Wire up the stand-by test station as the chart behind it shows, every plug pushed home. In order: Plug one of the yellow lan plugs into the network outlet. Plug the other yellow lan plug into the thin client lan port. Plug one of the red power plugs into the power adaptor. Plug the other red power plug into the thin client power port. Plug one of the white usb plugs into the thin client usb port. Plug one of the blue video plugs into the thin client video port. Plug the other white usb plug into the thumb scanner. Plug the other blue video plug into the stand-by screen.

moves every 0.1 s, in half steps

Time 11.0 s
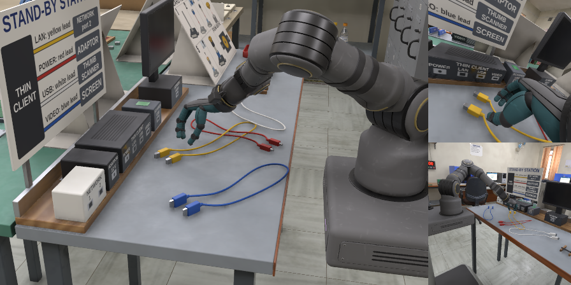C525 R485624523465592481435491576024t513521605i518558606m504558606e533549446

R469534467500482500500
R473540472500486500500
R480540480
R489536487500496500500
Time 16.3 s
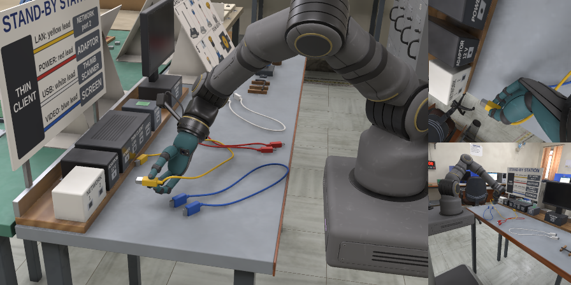C525 R472619462446510416505600508008t513528604i517548606m504549605e538541448

R483534494478510493500
R489520498488506496500
hold
hold
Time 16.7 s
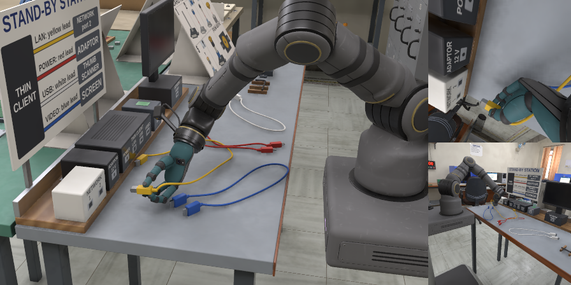C525 R470623462444505418508600501008t514528604i517548606m504549605e534544450

R501500502
Rt501514496m500497499
hold
hold
R482504504502500499500
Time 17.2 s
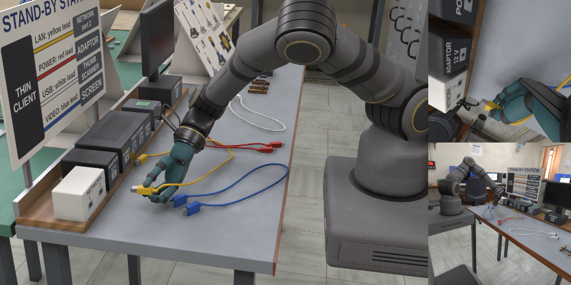C525 R470623462443505418508600501008t513528605i517548606m503549605e534544450

R465510509
R449514512504502499500e478532504
R445516514504502499500
R449512512504502499500t502515495
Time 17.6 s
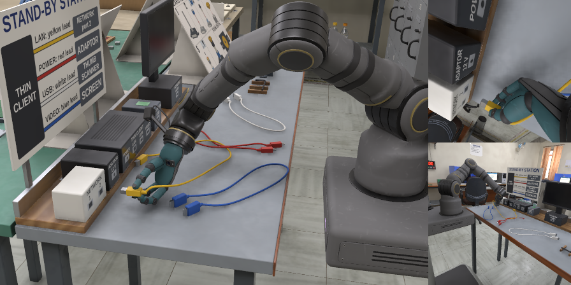C525 R464625463443507418509600503008t513528605i517548606m503549605e531548451

R457510509504502499500t503517494i499488495m500496498
R465506509t503518493i499487495m500495498
R471504508t503517494i500488495m500496498
Rt502514495i500490496m500497499
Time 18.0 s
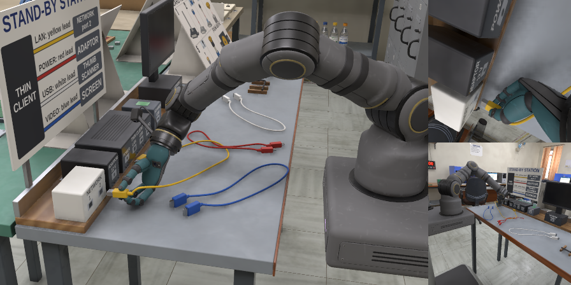C525 R457626464443509418509599504008t513528605i517548606m503549605e529552453

R489500504
hold
hold
hold
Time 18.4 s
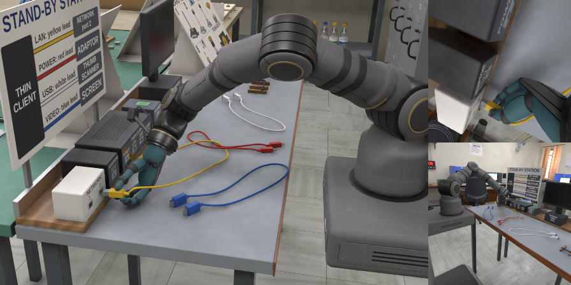C525 R456626465443509419509599504008t513528604i517549606m503550605e528552453

hold
hold
hold
hold
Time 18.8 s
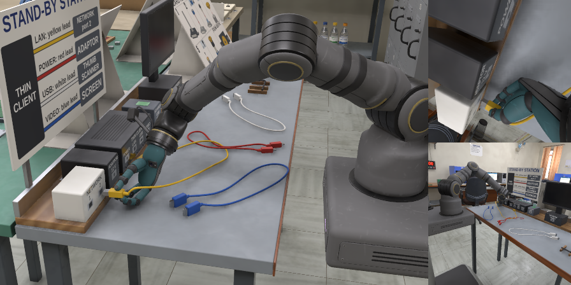C525 R456626465442509419509599504008t513528604i517549606m503550605e528552453

hold
hold
R499500503500498500500
R495500504499496498500
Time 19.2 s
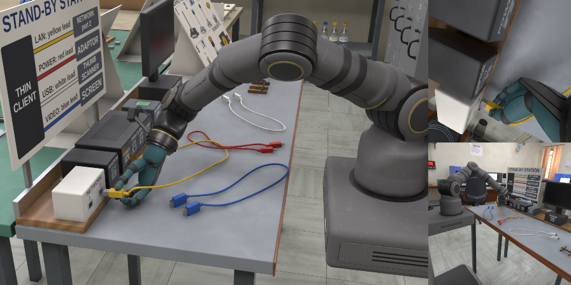C525 R456626465443509419509599504008t513528604i517549606m503550605e528552453

R492500503
R491500503499496498500
R488498502
R489498504
